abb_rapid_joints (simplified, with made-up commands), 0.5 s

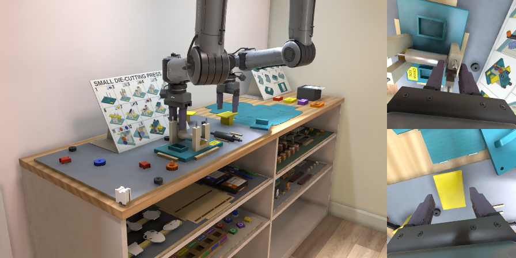R joints -7 2 18 92 -43 -84 -61, 364 -322 928, 0 0 -100, -100 6 0, 74. L joints -3 3 -29 91 -28 -87 -33, 337 45 938, 0 0 -100, 100 -1 0, 33. Torso joints 774. Base. Camera -498 977 1307, 60 -74 -30, -77 -63 0
T_ROB_R: MoveAbsJ [-6.8,1.8,18.2,91.5,-43.3,-84.3,-61.5], v10, fine, tool0;
T_ROB_R: g_MoveTo 74.1;
T_ROB_L: MoveAbsJ [-2.8,2.9,-29.3,91.0,-28.0,-86.9,-33.2], v10, fine, tool0;
T_ROB_L: g_MoveTo 33.3;
Set_torso [774.0];
Set_base [0.0,0.0,0.0];

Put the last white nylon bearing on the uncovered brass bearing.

T_ROB_R: MoveAbsJ [-6.9,1.7,18.1,91.6,-43.3,-84.3,-61.5], v10, fine, tool0;
T_ROB_L: MoveAbsJ [-12.2,0.3,-21.3,108.6,-27.2,-96.3,-31.7], v150, fine, tool0;
T_ROB_L: g_MoveTo 40.4;
Set_base [0.0,0.1,0.0];
